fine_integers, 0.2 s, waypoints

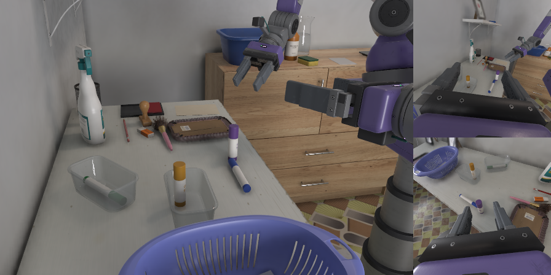R 400 -207 189, 62 54 -57, 68 -73 4, 50. L 440 233 306, 40 -91 -7, -91 -39 -12, 94. Camera 701 691 463, -19 -89 -42, -98 21 1
39953,-20709,18880,-23594,-9589,-12559,4954,43962,23272,30581,15335,-11321,15437,9400

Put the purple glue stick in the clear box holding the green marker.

40505,-19210,16803,-25078,-9056,-11158,4954,43965,23287,30581,15331,-11320,15437,9400
